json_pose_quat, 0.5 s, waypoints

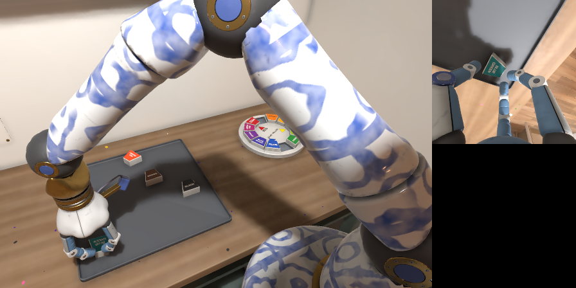R 384 370 851, 1 -1 -100, -99 11 -1, 39, tips 0 -53 146, 13 7 147, -13 7 147. Base. Camera -7 309 1385, 69 -36 -63, -45 -89 3
{"arm": {"position": [0.384, 0.370, 0.851], "rotation": [0.001, 0.666, -0.746, 0.007], "gripper": 0.039, "thumb": [0.000, -0.053, 0.146], "index": [0.013, 0.007, 0.147], "middle": [-0.013, 0.007, 0.147]}, "base": [0.000, 0.000, 0.000]}

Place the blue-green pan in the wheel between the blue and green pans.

{"arm": {"position": [0.384, 0.370, 0.830], "gripper": 0.040}}
